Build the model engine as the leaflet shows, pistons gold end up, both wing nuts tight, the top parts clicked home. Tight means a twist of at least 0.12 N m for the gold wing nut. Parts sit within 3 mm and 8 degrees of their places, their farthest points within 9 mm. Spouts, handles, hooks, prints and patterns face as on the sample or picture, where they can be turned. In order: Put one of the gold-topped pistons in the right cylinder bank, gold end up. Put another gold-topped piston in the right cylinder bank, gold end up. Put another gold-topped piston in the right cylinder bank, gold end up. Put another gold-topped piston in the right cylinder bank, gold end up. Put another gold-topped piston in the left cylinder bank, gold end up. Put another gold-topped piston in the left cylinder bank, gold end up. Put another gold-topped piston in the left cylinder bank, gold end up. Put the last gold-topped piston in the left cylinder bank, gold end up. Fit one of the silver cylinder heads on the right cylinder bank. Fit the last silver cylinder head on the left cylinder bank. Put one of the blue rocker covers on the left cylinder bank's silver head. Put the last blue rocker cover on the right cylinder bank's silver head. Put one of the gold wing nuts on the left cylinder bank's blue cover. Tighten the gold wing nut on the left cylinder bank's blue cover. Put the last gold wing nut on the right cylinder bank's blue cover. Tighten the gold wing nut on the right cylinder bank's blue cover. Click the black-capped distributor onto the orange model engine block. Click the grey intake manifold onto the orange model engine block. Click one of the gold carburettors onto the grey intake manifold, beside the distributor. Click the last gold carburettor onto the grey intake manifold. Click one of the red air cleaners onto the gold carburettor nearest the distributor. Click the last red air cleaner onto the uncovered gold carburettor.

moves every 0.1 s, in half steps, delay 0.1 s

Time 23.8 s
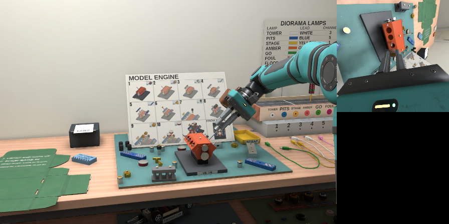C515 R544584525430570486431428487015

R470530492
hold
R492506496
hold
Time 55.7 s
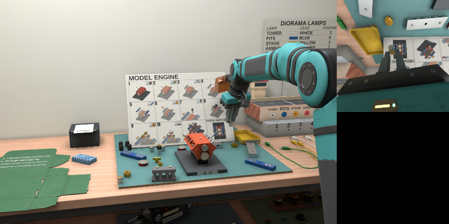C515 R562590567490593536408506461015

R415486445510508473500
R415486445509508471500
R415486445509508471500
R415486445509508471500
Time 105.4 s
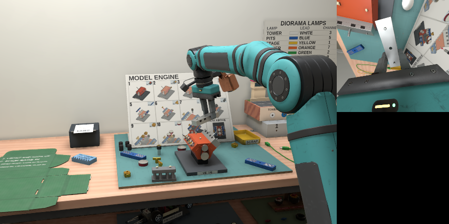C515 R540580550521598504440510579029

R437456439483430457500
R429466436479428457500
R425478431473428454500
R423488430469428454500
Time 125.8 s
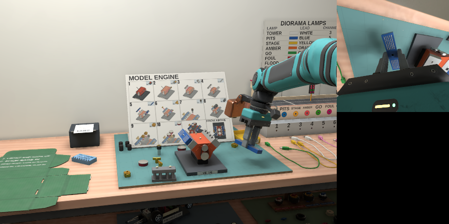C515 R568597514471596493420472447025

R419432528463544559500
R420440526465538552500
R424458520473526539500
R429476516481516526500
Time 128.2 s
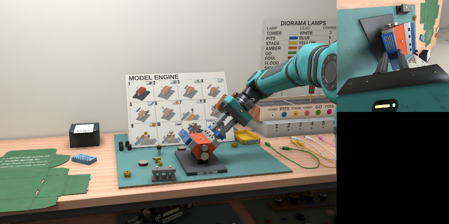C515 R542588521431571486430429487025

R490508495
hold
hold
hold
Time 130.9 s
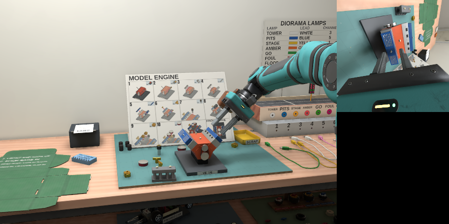C515 R544583521431571486430430487035

R407456477515488471500
R385476472520484461500
R374490472522480454497
R371506471523478450500
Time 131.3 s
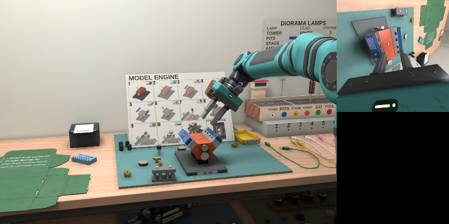C515 R532576518442581488422441479035

R372518473523476450500
R378534473521476450500
R387546474519476451497
R400562475515476452500
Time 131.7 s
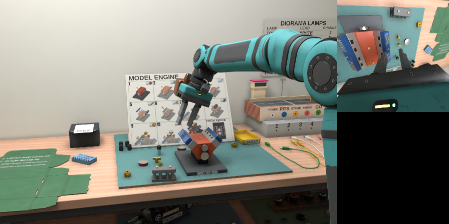C515 R511578514468594493413468462032

R416574478512478456500
R437588484509482465500
R456594488508486474500
R476590491505492483500
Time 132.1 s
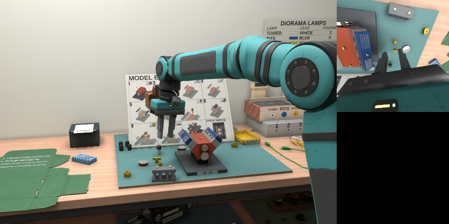C515 R497590510493600498414493450029

R487578494
R496558495
R499538496
R501520497
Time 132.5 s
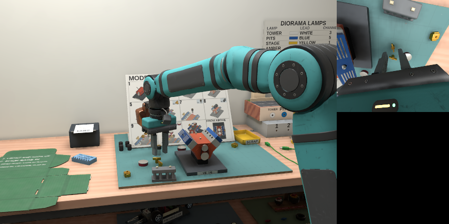C515 R493604509500600500415500447029

hold
hold
hold
hold
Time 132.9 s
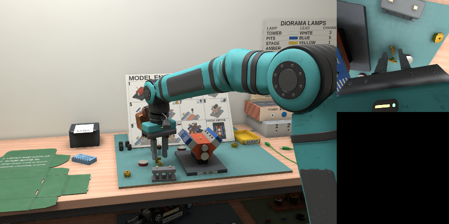C515 R493606509500600500415500447029

hold
hold
R502496499
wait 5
R503504497
R503510497
R503522497
R503530497
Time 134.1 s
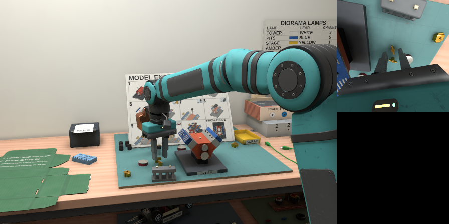C515 R493607509500600500415500447029

R503530497
R503524497
hold
hold
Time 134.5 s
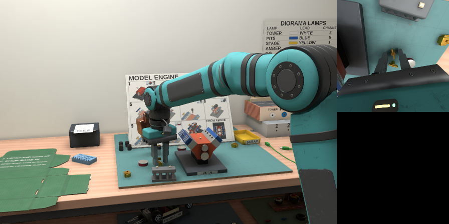C515 R493612509500600500415500447029

hold
R499496498500500500470
hold
hold
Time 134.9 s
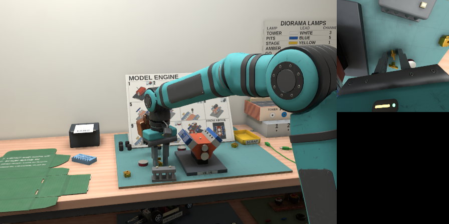C515 R494613509500600500415500447026

hold
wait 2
R504488499
R504476499500498500500
R506458500501486496500
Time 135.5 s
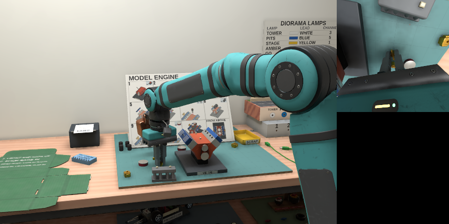C515 R493612509500600500415500447011

R508448499501472491500
R511448500502452482500
R513454502500436475500
R516460503498424469500
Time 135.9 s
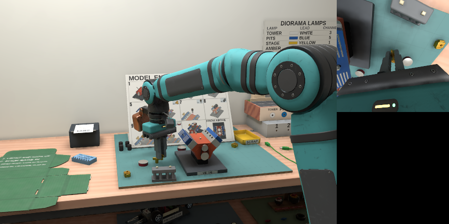C515 R495605509506600501425505434011

R516464503494418466500
R516464503490416465500
R518462502486416465500
R518462502481416464500
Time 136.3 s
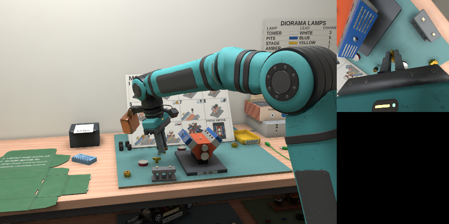C515 R497600510523597504464513408011

R518464502478416461500
R518464502475418460500
R518464504472422461500
R518464502468426462500
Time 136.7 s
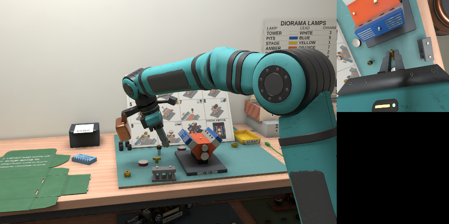C515 R500594511540591508511504401011

R518464502466430463500
R518464502466434463500
R516468503466438463500
R516470503467444465500
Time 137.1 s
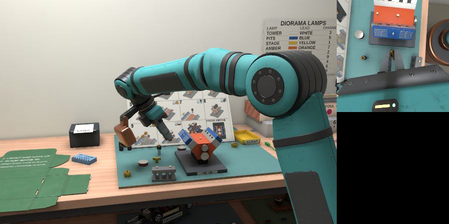C515 R502589512554583511547481414011

R516472503466450469500
R518472502469458471500
R520472504470464474500
R527476505478472480500
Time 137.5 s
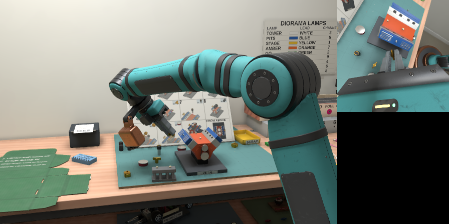C515 R504585513565575513563457435011

R536484506483480487500
R535494505491488493500
R530504502
R517506500
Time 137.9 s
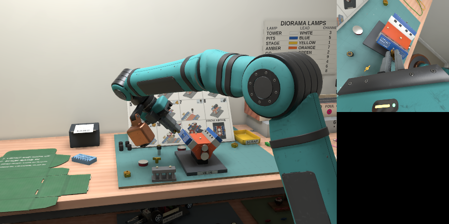C515 R509583514569571514566447447011

hold
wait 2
R502498499500500500500
hold
hold
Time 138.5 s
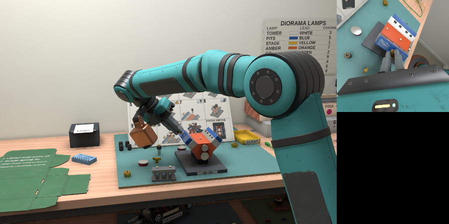C515 R511584514569571514566446447011

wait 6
R503498497
R505500496
R507502495
R508502497
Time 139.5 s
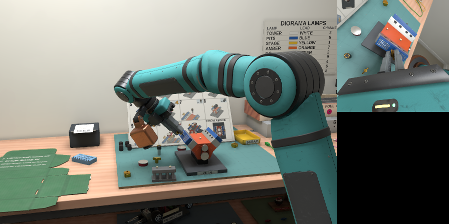C515 R511585514569571514566446447011

R508504499
R508504499
R508504499
hold
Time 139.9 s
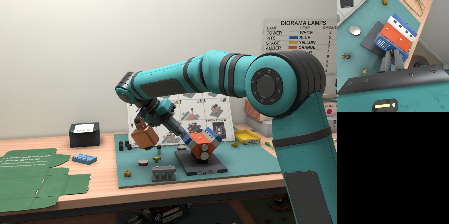C515 R512586514569571514566446447011

hold
R501496497
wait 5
R501496497509508501500
R503498497527528505500
R504498499548550509500
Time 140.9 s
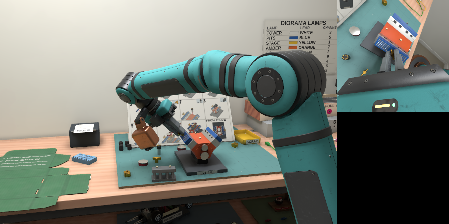C515 R512586514569571514565447445011

R506500498562564512500
R506500498568570512500
R506500498570570514500
R506500498570572514500
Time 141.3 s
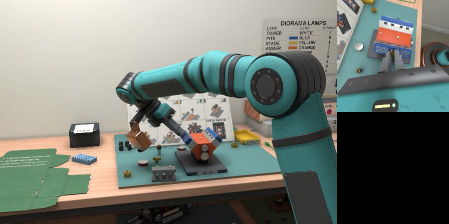C515 R512586514569571514543474413011

R506500498570572514500
R503500497570572514500
R503500497562562512500
R503498497543542508500
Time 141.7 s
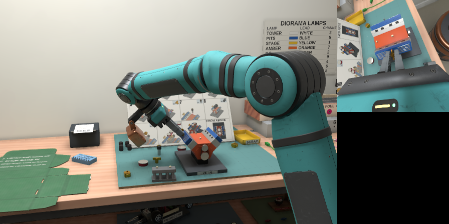C515 R512586514569571514506513401011

hold
hold
hold
hold
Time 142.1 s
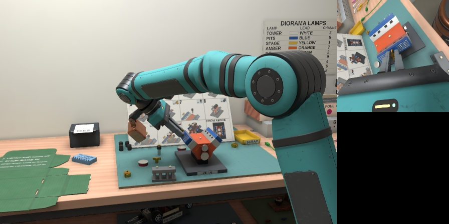C515 R512586514569571514492527404011

R501496497500500500517
R503498497
hold
hold
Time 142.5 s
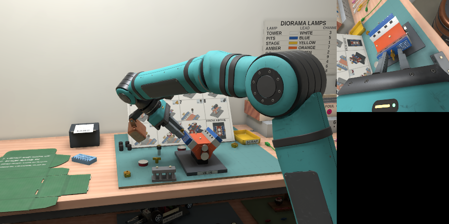C515 R513586514569571514492527404028

hold
R503496501
R499496504
R488506513491494499500
R473520520482484496500
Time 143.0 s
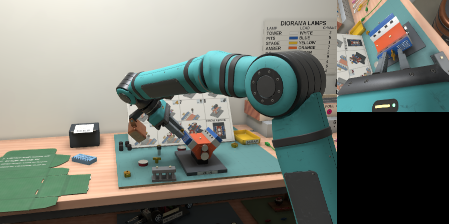C515 R512586515569571514492527404028

R470522529473474495500
R481512536470468493500
R502490535468468494500
R523470530468468494500
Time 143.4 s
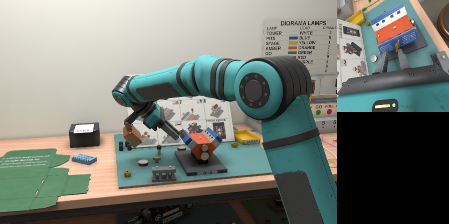C515 R508589520570570513506513401028

R537460515468468494500
R543458496469466496500
R534470476468466494500
R518486460468466494500
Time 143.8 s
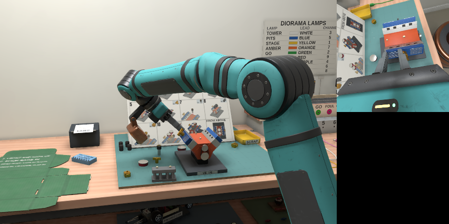C515 R513584522569571513524495403027

R494512453468468494500
R475532452468468494500
R462542463468468494500
R456546477466468495500
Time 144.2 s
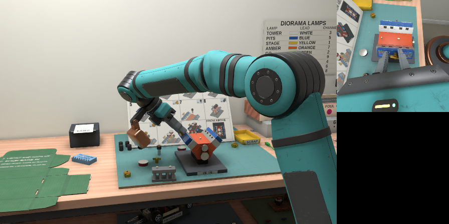C515 R513586516569571514541477412027

R463534502466468495500
R476518523466468495500
R495496540468468494500
R512480547468468494500
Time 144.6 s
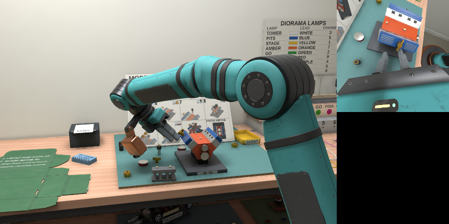C515 R507591516569571513554460426028

R526468538468468494500
R534462520468468494500
R533468491468468494500
R525480462468468494500
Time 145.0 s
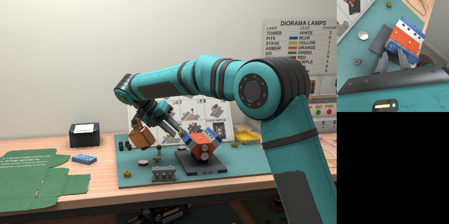C515 R510587522570571513564447445027

R511496439468466494500
R497512429468466494500
R485526438468468494500
R476532455468468494500
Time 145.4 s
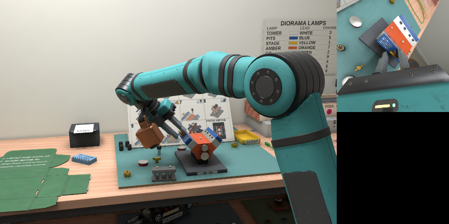C515 R512587513569571514571437468028

R472530486468468494500
R472522516468468494500
R482510540468468494500
R494498555468468494500
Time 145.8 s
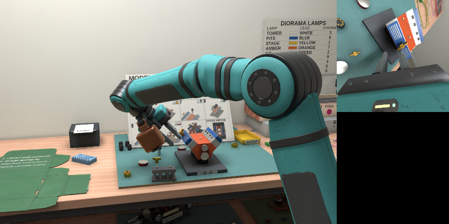C515 R507592511570570514572431493028

R510482547468468494500
R521472531468468494500
R531468498468468494500
R534468469468468494500
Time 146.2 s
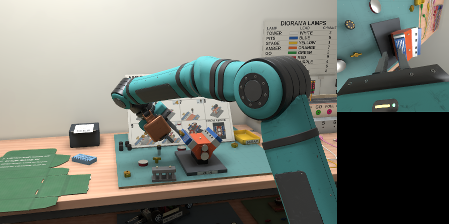C515 R508590519570571513568429518027

R530474464477476495500
R524476472486486496500
hold
R510484492499500498474
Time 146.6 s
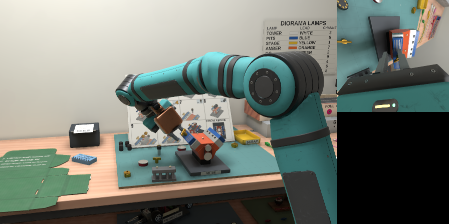C515 R512588515569571513564432536026

hold
hold
hold
hold
hold
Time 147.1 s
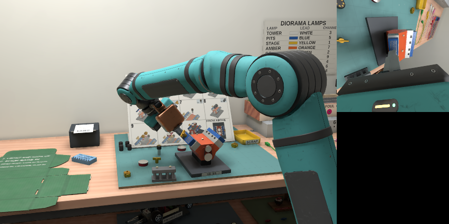C515 R513586515569571514563432536000

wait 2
R500494494
R493488492
R488482491
R482476489
R480474490
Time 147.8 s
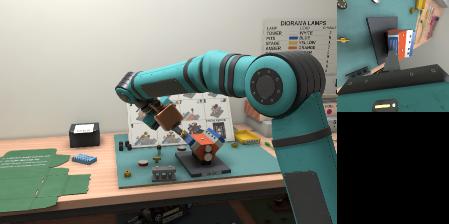C515 R512585514569571514563431536000

R478474491
R478476493
R486484496500500500500
hold
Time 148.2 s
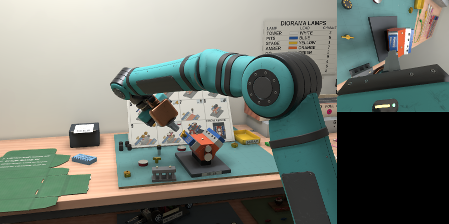C515 R508582513569571513563431536000

hold
hold
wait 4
R502498495504504501500
R504498494509508501500
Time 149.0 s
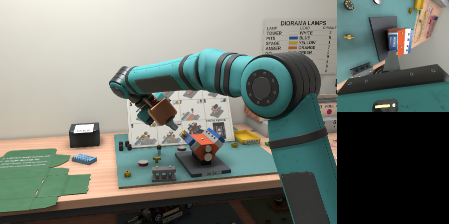C515 R508581513569571513563431536000

R506498494518516502500
R506498494527524505510
R506498492539536508508
R506498492548546511500
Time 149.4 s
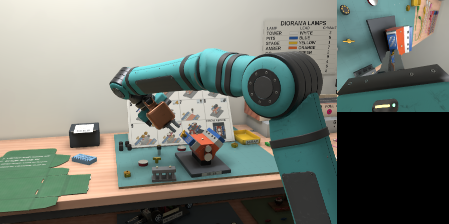C515 R508581513570570514567429523009

R506500492555552513504
R507500491560556513510
R507500491562558512500
R507498491562558512506
